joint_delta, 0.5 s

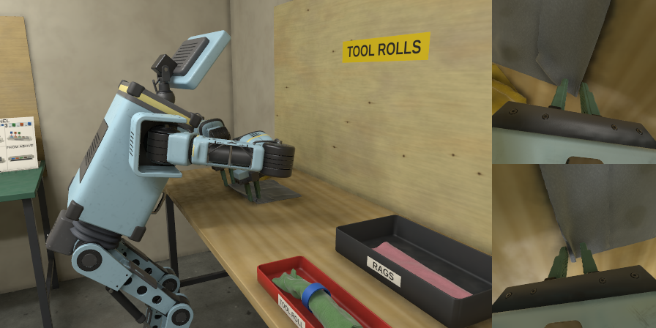R joints 112 33 -92 124 70 -88 -3, 427 -93 24, 19 3 -98, 98 9 19, 24. L joints 112 39 -92 130 69 -89 6, 409 134 24, 18 1 -98, -98 -8 -18, 24. Torso joints 352. Base. Camera -137 -1403 501, 37 90 -24, 92 -38 -2

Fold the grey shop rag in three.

R524495537461600476459504 L535498529461610488454504 B500500500
